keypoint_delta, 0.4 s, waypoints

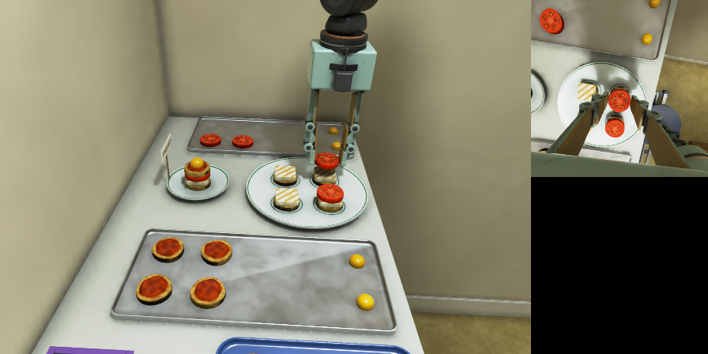R 153 441 770, 0 100 0, 100 0 -1, 56. Camera 521, 2 55 83, 100 -3 0

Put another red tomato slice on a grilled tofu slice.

R500524500504500500495499500
